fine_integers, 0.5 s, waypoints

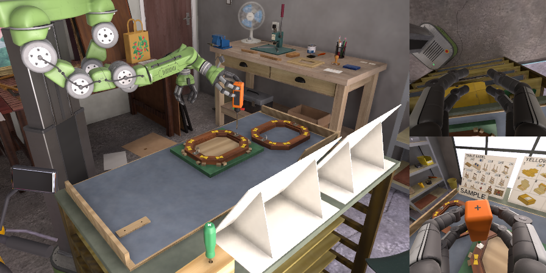R 697 231 1147, 88 -5 -47, -6 -100 0, 35, tips 19 -26 145, 18 25 145, -18 27 146, -18 -24 145. L 368 424 984, 0 0 -100, 67 75 0, 32, tips 19 24 146, 18 -24 147, -18 -24 147, -18 24 147. Base. Camera 1038 -1098 1633, -31 83 -46, 94 34 -2
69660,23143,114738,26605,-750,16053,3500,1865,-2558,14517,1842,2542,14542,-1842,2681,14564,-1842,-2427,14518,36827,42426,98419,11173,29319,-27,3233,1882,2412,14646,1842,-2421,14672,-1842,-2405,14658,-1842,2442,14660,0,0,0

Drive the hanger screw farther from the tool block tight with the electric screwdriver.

69746,23014,113302,26600,-750,16059,1997,1859,734,13014,1942,-2056,11855,-1742,-2113,11770,-1742,1946,12163,36806,42414,98432,11174,29321,-11,3228,1883,2412,14650,1842,-2444,14600,-1842,-2392,14661,-1842,2494,14646,-8,0,-2
